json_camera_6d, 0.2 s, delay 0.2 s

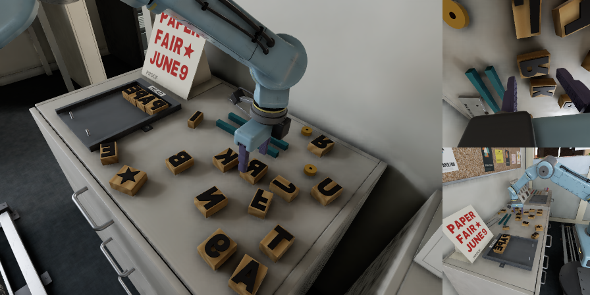R 87 5 574, -2 74 67, -66 49 -57, 61. Base. Camera 434, 2 -74 -67
{"arm": {"position": [0.087, 0.005, 0.574], "rotation": [0.752, 0.453, -0.478, -0.658, 0.490, -0.572], "gripper": 0.061}, "base": [0.000, 0.000, 0.000]}

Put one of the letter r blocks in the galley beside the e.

{"arm": {"position": [0.092, 0.011, 0.572], "rotation": [0.751, 0.452, -0.481, -0.660, 0.491, -0.570], "gripper": 0.061}, "base": [0.000, 0.000, 0.000]}
